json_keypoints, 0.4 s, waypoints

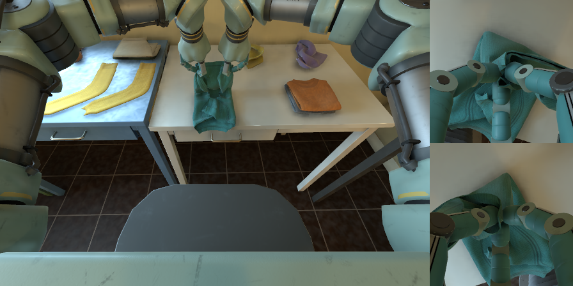R 660 -58 944, 41 0 -91, -79 -51 -35, 3, tips 0 -10 145, 9 4 144, -8 4 144. L 659 59 945, 41 0 -91, 79 -49 35, 4, tips 0 11 145, 8 -4 144, -8 -5 144. Base. Head 0 54. Camera 99 0 1286, 58 0 -82, 0 -100 0
{"right": {"points": [610.7, -58.2, 1054.0, 668.7, -51.8, 948.5, 650.4, -63.6, 940.4], "thumb": [0.0, -10.0, 144.5], "index": [8.6, 4.1, 144.5], "middle": [-8.5, 3.7, 144.4]}, "left": {"points": [609.7, 58.9, 1054.4, 668.3, 52.7, 949.2, 648.9, 64.8, 940.5], "thumb": [0.0, 11.5, 144.7], "index": [8.3, -4.5, 144.1], "middle": [-8.5, -4.8, 143.9]}, "base": [0.0, 0.0, 0.000], "head": [-0.001, 0.948]}

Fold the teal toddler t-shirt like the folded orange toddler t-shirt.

{"right": {"points": [634.0, -58.0, 1053.5, 691.3, -53.1, 947.8, 675.5, -63.1, 940.6], "thumb": [0.0, -6.0, 142.5], "index": [2.8, 1.6, 141.8], "middle": [-2.6, 1.0, 141.3]}, "left": {"points": [633.4, 58.8, 1054.1, 690.4, 53.8, 948.1, 674.6, 63.6, 941.0], "thumb": [0.0, 7.5, 142.9], "index": [3.1, -1.6, 141.2], "middle": [-4.1, -2.2, 141.7]}, "base": [-19.4, -0.1, 0.000], "head": [0.001, 0.948]}
